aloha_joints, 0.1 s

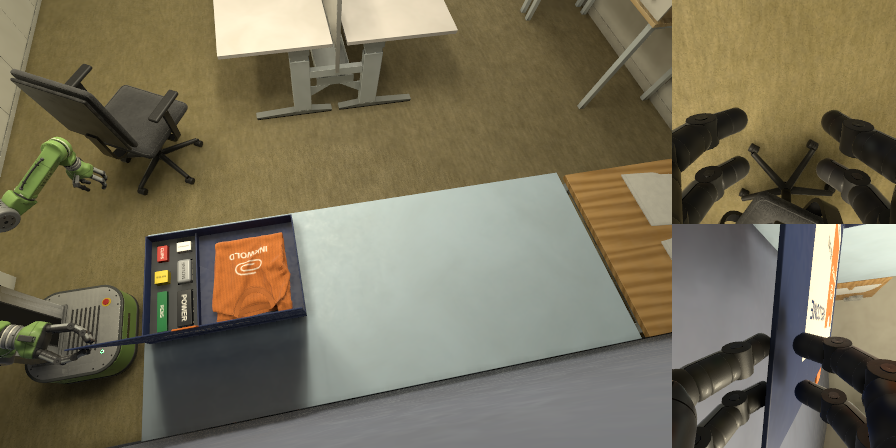R joints 5 4 36 118 138 104 64, 607 -287 418, 92 -25 -31, 28 96 4, 12, tips 19 -14 147, 18 14 146, -18 15 147, -18 -15 146. L joints 44 -15 61 64 55 -142 12, 370 476 66, 0 0 -100, -100 -2 0, 47, tips 18 32 147, 18 -32 147, -18 -32 146, -18 31 146. Torso joints 675. Base. Camera 1227 -516 1459, 9 41 -91, 98 -17 2
[0.766, -0.268, 1.071, 1.114, 0.962, -2.472, 0.212, 0.38, 0.018, 0.032, 0.147, 0.018, -0.032, 0.147, -0.018, -0.032, 0.146, -0.018, 0.031, 0.146, 0.088, 0.069, 0.627, 2.057, 2.400, 1.814, 1.117, 0.10, 0.019, -0.014, 0.147, 0.018, 0.014, 0.146, -0.018, 0.015, 0.147, -0.018, -0.015, 0.146, 0.675, 0.000, 0.000, 0.000]

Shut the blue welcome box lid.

[0.767, -0.267, 1.071, 1.113, 0.962, -2.473, 0.212, 0.37, 0.018, 0.031, 0.146, 0.018, -0.032, 0.146, -0.018, -0.032, 0.146, -0.018, 0.032, 0.146, -0.008, 0.048, 0.618, 2.076, 2.335, 1.762, 1.112, 0.10, 0.018, -0.014, 0.147, 0.018, 0.014, 0.146, -0.018, 0.014, 0.146, -0.018, -0.015, 0.146, 0.675, 0.000, 0.000, 0.000]
